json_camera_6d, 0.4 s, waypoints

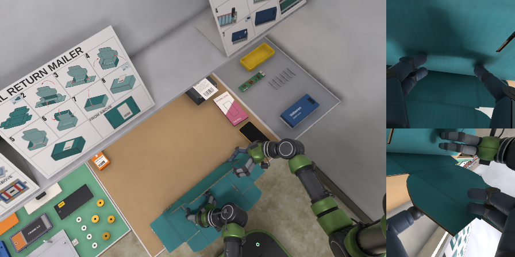R 141 145 1137, -85 49 18, 11 52 -85, 46, tips 0 -32 129, 12 31 130, -12 31 130. L 18 304 1209, -28 -15 95, -81 58 -15, 74, tips 0 46 146, 12 -45 147, -12 -44 147. Base. Camera 2052, -4 -41 -91
{"right": {"position": [0.141, 0.145, 1.137], "rotation": [0.509, 0.704, 0.495, 0.111, 0.516, -0.849], "gripper": 0.046, "thumb": [0.000, -0.032, 0.129], "index": [0.012, 0.031, 0.130], "middle": [-0.012, 0.031, 0.130]}, "left": {"position": [0.018, 0.304, 1.209], "rotation": [0.525, 0.805, 0.275, -0.805, 0.575, -0.146], "gripper": 0.074, "thumb": [0.000, 0.046, 0.146], "index": [0.012, -0.045, 0.147], "middle": [-0.012, -0.044, 0.147]}, "base": [0.000, 0.000, 0.000]}

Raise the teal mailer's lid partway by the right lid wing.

{"right": {"position": [0.167, 0.180, 1.141], "rotation": [0.453, 0.638, 0.623, 0.187, 0.616, -0.766], "gripper": 0.044, "thumb": [0.000, -0.030, 0.129], "index": [0.012, 0.031, 0.130], "middle": [-0.012, 0.031, 0.130]}, "left": {"position": [0.019, 0.311, 1.220], "rotation": [0.529, 0.806, 0.264, -0.805, 0.576, -0.146], "gripper": 0.072, "thumb": [0.000, 0.043, 0.147], "index": [0.012, -0.047, 0.148], "middle": [-0.012, -0.045, 0.147]}, "base": [0.000, 0.000, 0.000]}
